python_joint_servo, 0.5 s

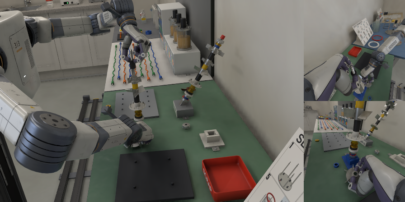R joints 70 47 -106 105 98 -16 3, 445 -48 12, -29 42 -86, 71 69 10, 8, tips 18 30 106, 18 63 108, 7 44 67, -10 40 59, -21 41 54. L joints 79 42 -66 113 90 -64 39, 472 14 285, -29 -35 -89, -76 64 0, 7, tips 17 -31 107, 18 -62 107, 7 -45 62, -11 -43 56, -22 -42 51. Torso joints 654. Camera 491 -976 612, 3 90 -43, 99 -8 -9
right.servo_j([1.217, 0.828, -1.848, 1.830, 1.711, -0.284, 0.054])
right.gripper.move(0.008)
right.move_thumb(0.018, 0.030, 0.106)
right.move_index(0.018, 0.063, 0.108)
right.move_middle(0.007, 0.044, 0.067)
right.move_ring(-0.010, 0.040, 0.059)
right.move_little(-0.021, 0.041, 0.054)
left.servo_j([1.376, 0.726, -1.150, 1.976, 1.566, -1.114, 0.672])
left.gripper.move(0.007)
left.move_thumb(0.017, -0.031, 0.107)
left.move_index(0.018, -0.062, 0.107)
left.move_middle(0.007, -0.045, 0.062)
left.move_ring(-0.011, -0.043, 0.056)
left.move_little(-0.022, -0.042, 0.051)
torso.move(0.654)

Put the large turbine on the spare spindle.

right.servo_j([1.217, 0.827, -1.848, 1.829, 1.711, -0.285, 0.054])
right.gripper.move(0.000)
right.move_thumb(0.018, 0.032, 0.105)
right.move_index(0.019, 0.059, 0.106)
right.move_middle(0.007, 0.045, 0.063)
right.move_ring(-0.010, 0.042, 0.057)
right.move_little(-0.021, 0.042, 0.052)
left.servo_j([1.313, 0.738, -1.175, 1.989, 1.512, -1.067, 0.655])
left.gripper.move(0.000)
left.move_thumb(0.018, -0.034, 0.105)
left.move_index(0.018, -0.058, 0.106)
left.move_ring(-0.011, -0.043, 0.055)
